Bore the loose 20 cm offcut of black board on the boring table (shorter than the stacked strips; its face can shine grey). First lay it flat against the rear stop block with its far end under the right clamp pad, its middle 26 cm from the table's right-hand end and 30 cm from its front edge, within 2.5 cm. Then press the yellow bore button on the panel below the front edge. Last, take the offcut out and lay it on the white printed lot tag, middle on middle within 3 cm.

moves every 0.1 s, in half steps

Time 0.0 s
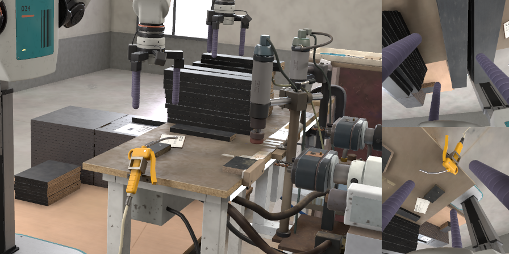C515 R476590641500600500460500408116e396479674 L527578780500600500460500408116e442471809

R498498500 L498498500
L491498489500494500500
L483498470500484500500
L473498451500476500500
L464498436500468500500
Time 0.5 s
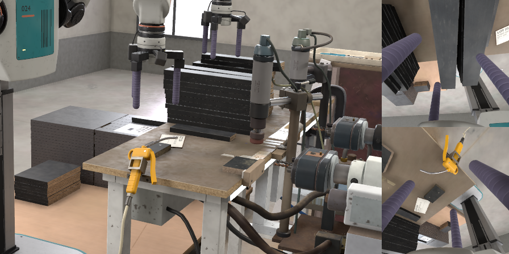C515 R476590640500600500460500408116e396479674 L523578772500600500473500404116e440471804

L461498430500464500500
L461498428500464500497
R498498502 L461500428500464500500
L461500430500464500495
L463502434498464500500
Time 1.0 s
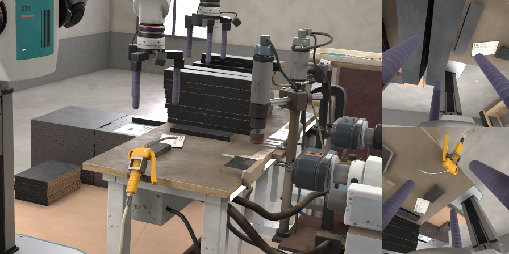C515 R476590640500600500460500408116e396479674 L513578752500600501508501400111e432470788

L466506438498464500500
L470514445500466500500
L473522451500466500500e499514468
L476532459498468500500e515512489
L479542466498472500500e523516492
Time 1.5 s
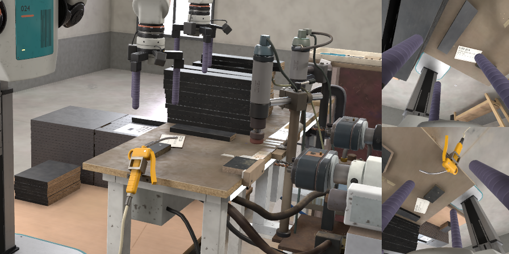C515 R476590640500600500460500408116e396479674 L506585738500600500540500408111e428472778

L484562476500476500500e528524483
L488584485500478500500e542532484
L492598495498482500500e546538483
L499600506498484500500e543544476
L501586510498486500500e537542476
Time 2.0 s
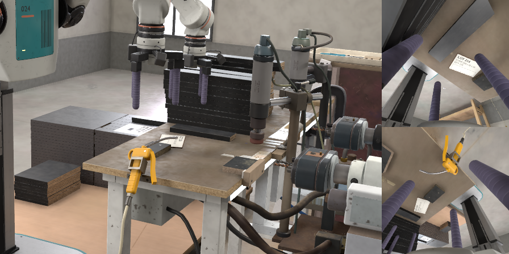C515 R476590640500600500460500408116e396479674 L504609736499600500556501417111e437480773

L501564510500488498500e530534481
L499538508500494498500e519522488
L498514504
L498500502
hold
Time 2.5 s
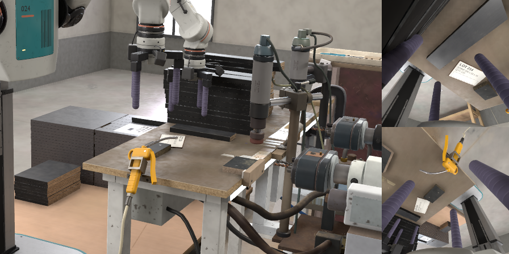C515 R476590640500600500460500408116e396479675 L504617737500600500560500420111e441484771

hold
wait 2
L498496504
hold
hold
L500502502
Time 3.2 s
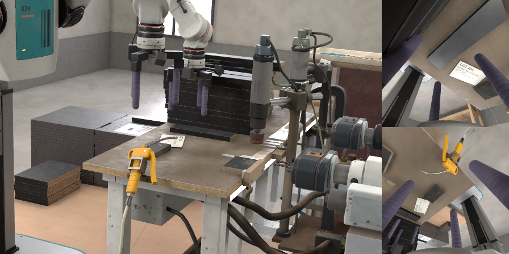C515 R476590640500600500460500408116e396479674 L504616737500600500559500420111e441484771

L500516502
L500532502
L502550504
L504560504
L502550504
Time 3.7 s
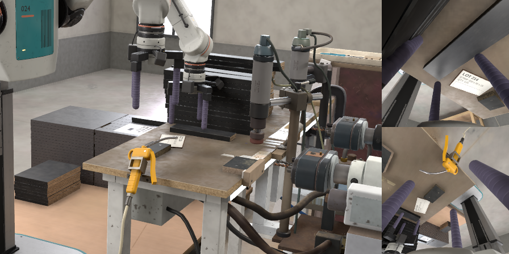C515 R476590640500600500460500408116e396479674 L505627737500600500559501420111e446490768

L500534502
L498514502
L498502502
hold
L500498502500500500460
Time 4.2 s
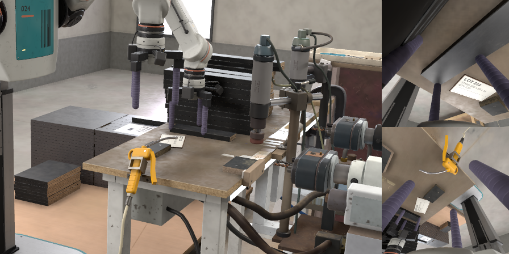C515 R476590640500600500460500408116e396479675 L505632737500600500559500420111e448493767

L500500502500500500460
L498498502500500500460
L498498502498500500460
L498498502498500500460
L498498502500500500490
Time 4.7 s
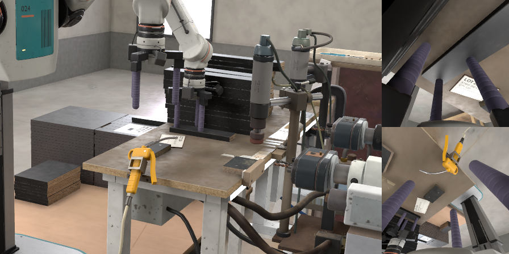C515 R476590640500600500460500408116e396479674 L505632737500600500559500420078e448493768

L498498502500500500490
L498498502500500500490
hold
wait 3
L504490484
L512480463
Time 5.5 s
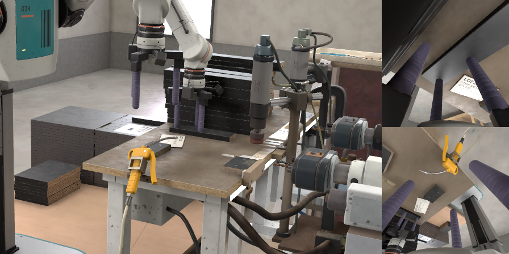C515 R476590640500600500460500408116e396479674 L505631736500600500559500420078e447493767

L518472440e509518491
L522470420e521526496
L527476410e525540489
L528484404498502498500e530554483
L528494404e531566477
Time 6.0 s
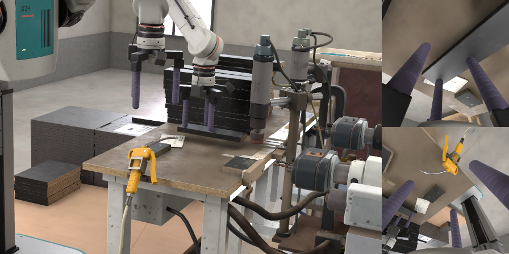C515 R476590640500600500460500408116e396479675 L512625714499600501559501419078e452501764

L526500406e533578475
L523508414e527584473
L520514424e525592470
L515516435e519588476
L511518451498498498500e511582475
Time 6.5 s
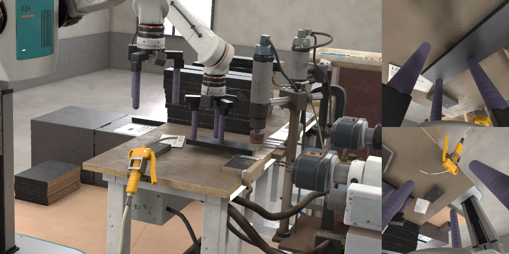C515 R476590640500600500460500408116e396479675 L518628691500600501559501419078e458522757

L508516465e506572479
L505512474
L502506484
hold
L498498502498500500500
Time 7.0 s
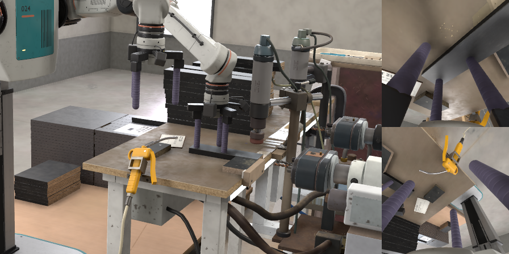C515 R476590640500600500460500408116e396479675 L520632684500600501560500420078e458533753

hold
hold
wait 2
L496496504
hold
hold
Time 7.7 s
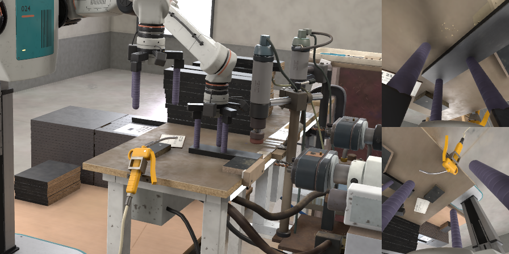C515 R476590640500600500460500408116e396479675 L520632684500600500560500420078e458533753

L496498504
hold
R497498506 L498498502500500500518
R492500523 L498498502
R483504545
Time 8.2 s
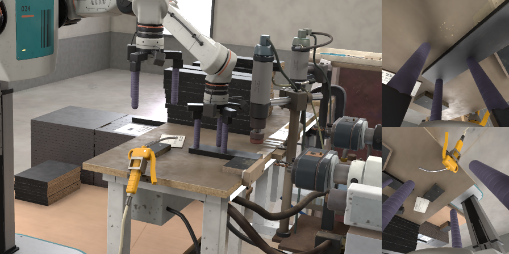C515 R475590642500600500460500408116e395478676 L520632684500600500560500420078e458533753

R475506570
R469508589
R466510599 L497496506
R464512601 L497492506
R463512603 L493476505
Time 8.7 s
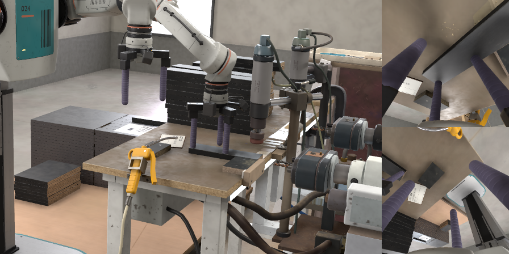C515 R466594668500600499460500408116e391471689 L520631684500600500560500420096e458533753

R463512603 L487454509500500500508
R463512603 L474430513e498436520
R463514603 L462418518500500500514e495420528
R464518601 L462426518
R462526597e497500532 L468446517
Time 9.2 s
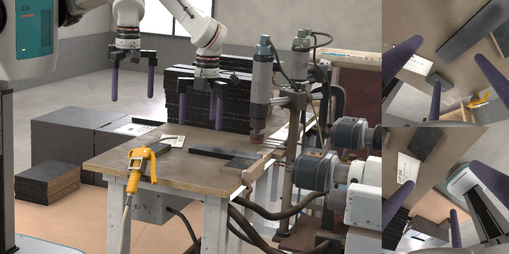C515 R457599695500600499460499408116e386466705 L512613688501600500560500420110e455513759

R465538591e505504515 L481472508
R468548581500498498490e516508500
R473552564497496492500e516508500 L498500502
R479546546495492485500e513508507
R487524527497492490500e511506493
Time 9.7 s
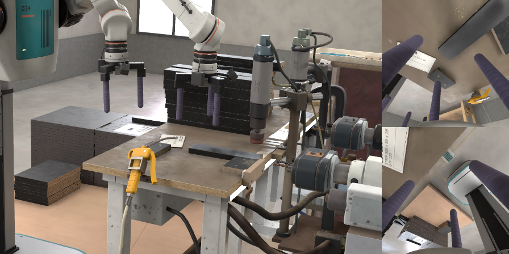C515 R450611712506600497463499407116e388468709 L511611688500600500560500420110e454509760

R495504510e509504469 L496496502
R498500502500500498500e508506457
R500500498e510508457
Re510508457
Re509510455
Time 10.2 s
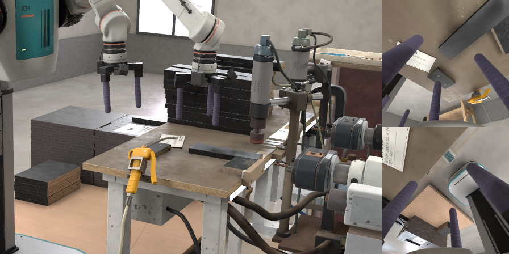C515 R450612713508600497464500407106e389468700 L511611688500600500560500420110e454509760

Re511512455
Re511512453
Re511514453
Re509516451
Re509520449
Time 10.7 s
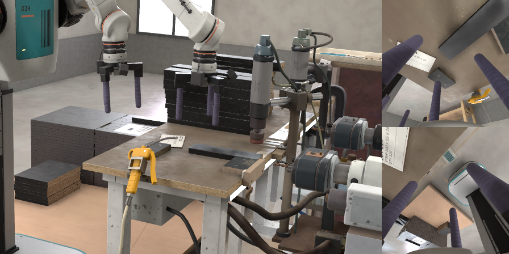C515 R450612713508600497464500407106e390471687 L511611688500600500560500420110e454509760

R498498502e511522449
R498500502500500500485e511522449
R495512508497496494500e513510493
R494532517492490483500e516494564
R492536521490488479500e517490588
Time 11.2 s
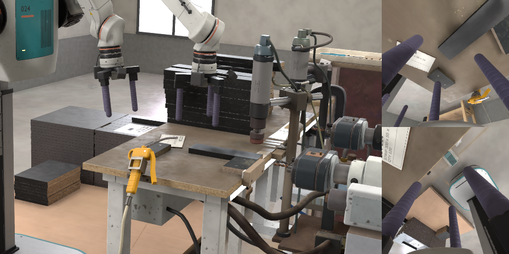C515 R449617715516599493468499405091e393473686 L510611688500600501560501420110e454509760

R492520515e515502534
R495504506498498496500e513514475
Re511520449
Re512524445
Re512526443
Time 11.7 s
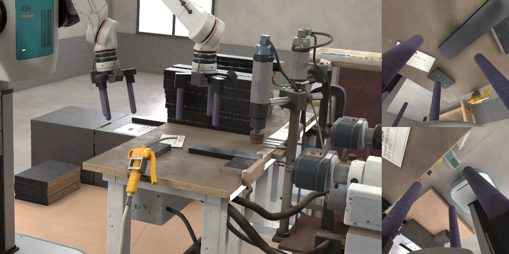C515 R448618716519598492470498405091e395475683 L511611688500600500560500420110e454509760

R498498504e512530443
Re512532445
R500504504498498498485e514528465
R497522506495496489500e521512514
R493536509492492483500e529500555
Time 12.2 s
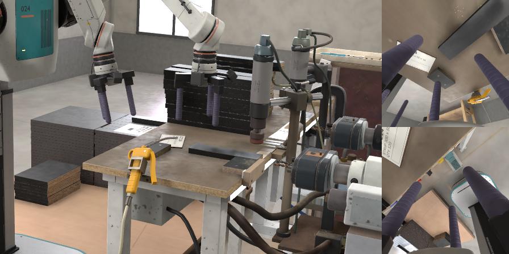C515 R448622717524596490472497404086e398481675 L511611688500600501560500420110e454509760

R493540513490490483500e534504564
R493542511490488483484e542526537
R493546507490488481500e552548503
R494548503492488479484e557560498
R494560503491488475500e567576513
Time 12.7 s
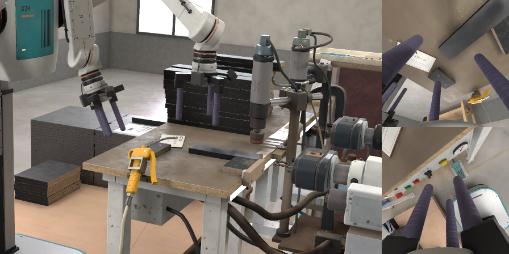C515 R447635718542589485482492402046e410489684 L511611688500600500560500420110e454509760

R493570505487484471484
R493576509485482470500
R493574509485484470484
R495562508489486473500e554624520
R498548504490488477500e537618472
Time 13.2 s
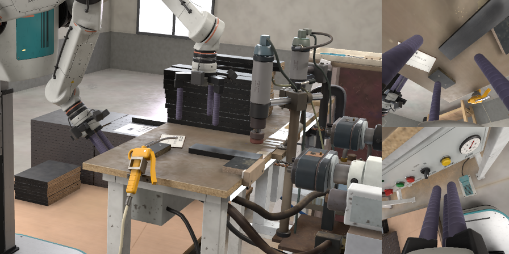C515 R446654721565574484493484401016e429518693 L511611689500600500560500420110e454509760

R498540498490490481500e521618448
R502542496490488479484e511620449
R511546495489486475500e503624454
R523548492488488477500e494608457 Le504510496
R538548484493492487500e485576452
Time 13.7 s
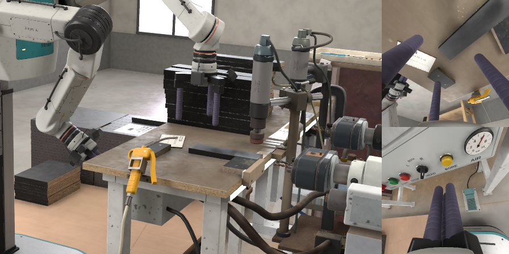C515 R450667719580558485500476403009e431550680 L511611688500600500560500420110e454509760

R549544477497496494500e481548448
R551530475e486518460
R540516480e496494483
R521504490e500490498
Re500494498
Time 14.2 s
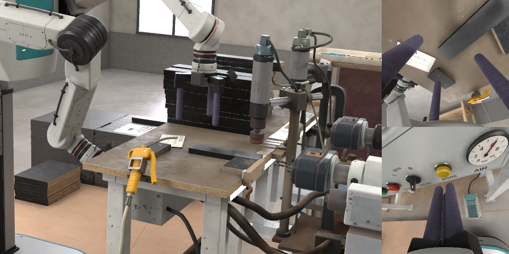C515 R460673715581557486501475403009e429556673 L511611688500600500560500420110e454509760

hold
hold
hold
hold
R498498502 L500498502
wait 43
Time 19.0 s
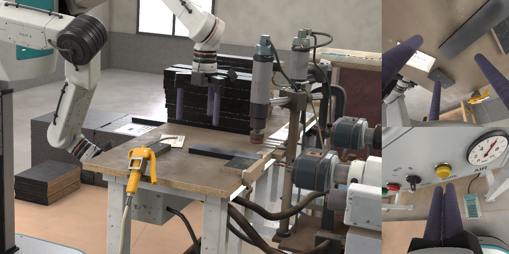C515 R459673715581557486501475403009e428556672 L511611688500600500560500420110e454509760

R508498497
R519498494
R523498492
R521498492
R513498495
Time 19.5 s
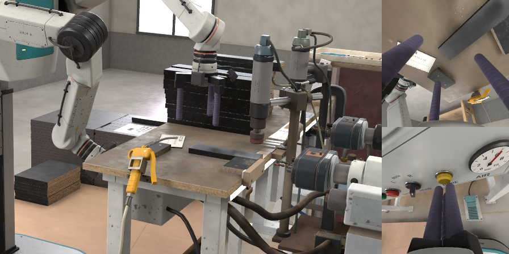C515 R464673713581557486501475403009e429554673 L511611688500600500560500420110e454509760

hold
hold
hold
hold
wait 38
R487498507
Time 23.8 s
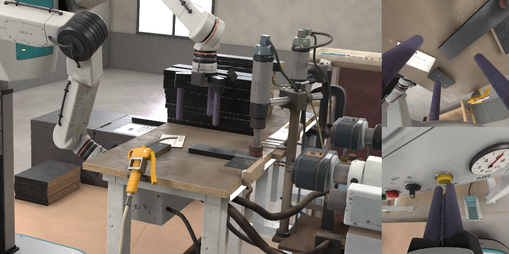C515 R464673713581557486501475403009e429553673 L511611688500600500560500420110e454509760

R469496513
R448490521e485532468
R433480525e478540458 L498500502
R428468521 L504512498
R432460515 L511528495
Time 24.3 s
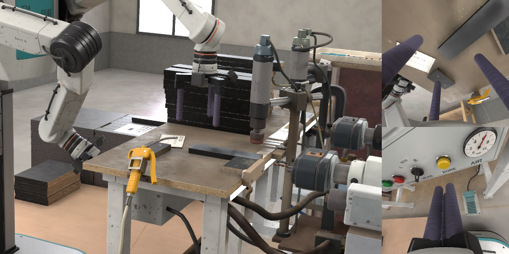C515 R452670717581557486501475403009e425560666 L511612688500600500560500420110e454510759

R446462513e480520464 L521548492
R461472508e472528455 L525562491
R479484504e481520472 L525564489
R492494503 L525558491
L519544494
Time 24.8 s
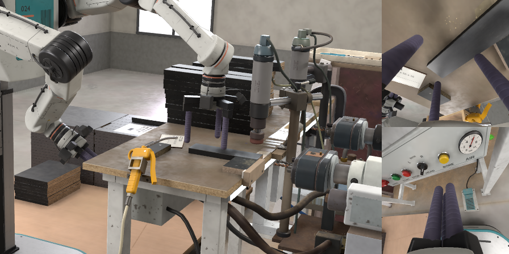C515 R442663719581557486501475403009e420565658 L518628685499600501560501420110e458529755

L512528497
L504512498
hold
hold
L500496504498500498460
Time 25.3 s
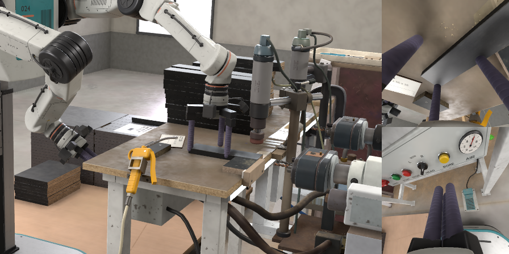C515 R441663719581557486501475403009e420566659 L520632684500600501560501420110e459535754

L500498504498500500460
L498498504500500500460
L496498502500500500460
L498496502500500500490
L498496502500500500490
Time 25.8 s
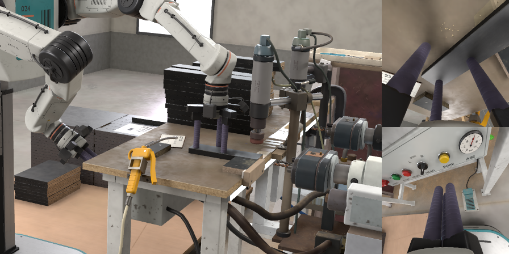C515 R442663719581557486501475403009e420566659 L520632684500600500560500420078e459534754

L498498502500500500490
hold
hold
hold
hold
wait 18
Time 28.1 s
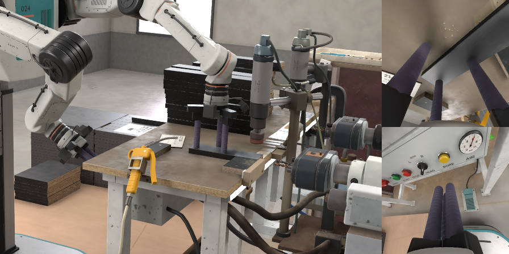C515 R442663719581557486501475403009e420566659 L520632684500600500560500420078e459535754

hold
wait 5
L495496506
L488488515
L479478528
R498498502 L468472537500498500500
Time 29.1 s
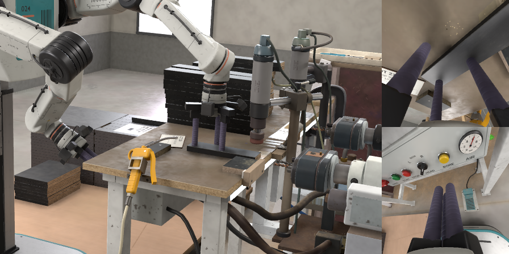C515 R442663719581557486501475403009e420566658 L518631687500600500560500420078e458527756

L459472544
L453474545
L445480549
L437484550e483434528
L428486553500502500500
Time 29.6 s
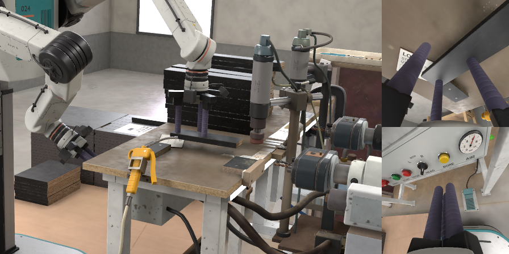C515 R442663719581557486501475403009e420566659 L504625699500600500561500421078e453505763

L424488557
L422488556500502502500
L422490552
L435492544
L452494533502502500500
